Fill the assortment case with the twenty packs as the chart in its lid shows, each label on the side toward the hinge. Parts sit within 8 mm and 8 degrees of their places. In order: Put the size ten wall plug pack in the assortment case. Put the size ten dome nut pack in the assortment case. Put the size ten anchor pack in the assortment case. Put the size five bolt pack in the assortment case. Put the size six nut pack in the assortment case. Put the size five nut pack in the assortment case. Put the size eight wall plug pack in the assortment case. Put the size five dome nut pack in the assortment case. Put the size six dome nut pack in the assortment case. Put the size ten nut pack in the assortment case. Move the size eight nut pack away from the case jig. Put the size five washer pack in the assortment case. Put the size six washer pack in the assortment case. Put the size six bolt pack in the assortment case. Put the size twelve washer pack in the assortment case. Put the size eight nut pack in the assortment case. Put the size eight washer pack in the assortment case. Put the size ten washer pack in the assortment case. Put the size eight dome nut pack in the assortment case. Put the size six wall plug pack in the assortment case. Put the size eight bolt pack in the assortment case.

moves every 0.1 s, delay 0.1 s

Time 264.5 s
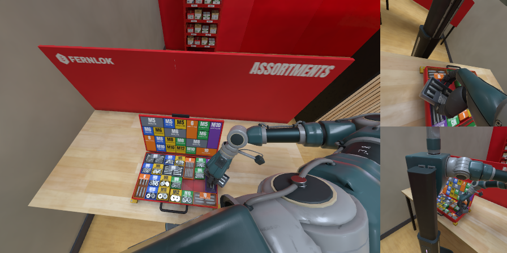C555 R529649287503600502439504421048t515515624i524578625m506578625r490542556l478542551e612564287 E480555

R450508485499466502500e446547546
R455507486499470501500e445539539
R465506488499477500500
R479503492499486500500
R491501496500494501500
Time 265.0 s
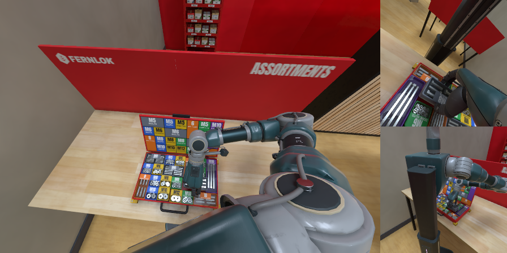C555 R508653281501600501487501401048t515515624i524578625m506578625r490542556l478542551e587587309 E480555

hold
hold
R499499499500500500500
R499500501492500500500
R501502506478500501500
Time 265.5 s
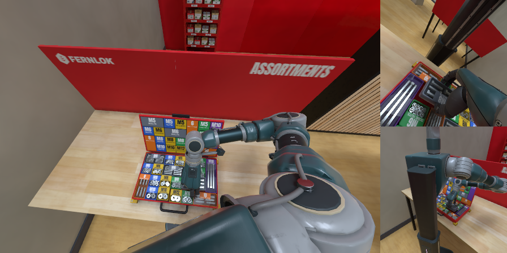C555 R506654281500600499490499400048t515515624i524578625m506578625r490542556l478542551e583589310 E480555

R501504508475500502500
R500509505486500502500
R499509502
R500505502
R500501503
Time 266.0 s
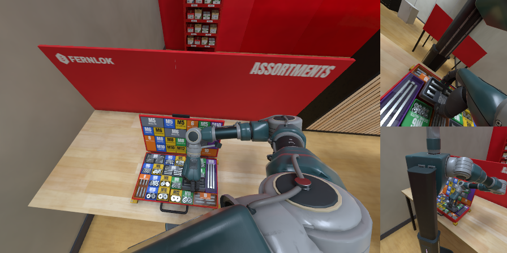C555 R507657283498596474490473404048t515515624i524578625m506578625r490542556l478542551e581592309 E480555

R500499503
R500499502
R500498500
R499496498
R499492497
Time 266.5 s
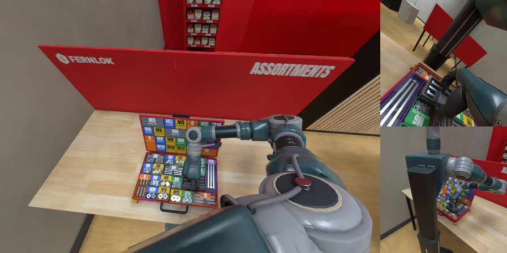C555 R507657284498597474490474404048t515515624i524578625m506578625r490542556l478542551e581592310 E480555

R499491492508500498500
R499491486523500497500
R498492485526500498500
R498494491
R499498497503500500500
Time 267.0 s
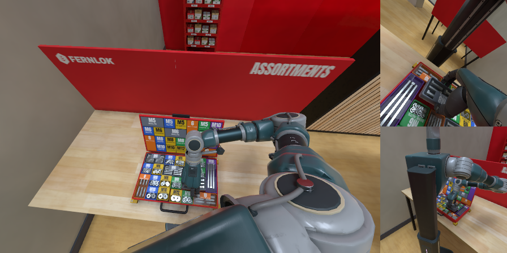C555 R507654281501600501490501400048t515515624i524578625m506578625r490542556l478542551e583589310 E480555

hold
R499499500
hold
hold
R499504499
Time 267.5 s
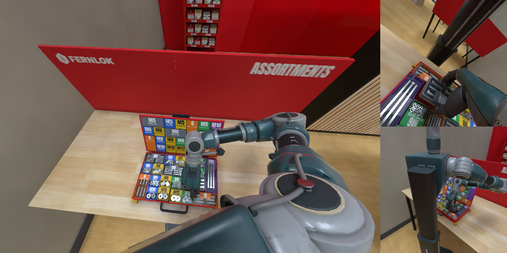C555 R507654281501600501490501400048t515515624i524578625m506578625r490542556l478542551e583589310 E480555

R499509500
R499510499
R499507498
R500504498
R500501499
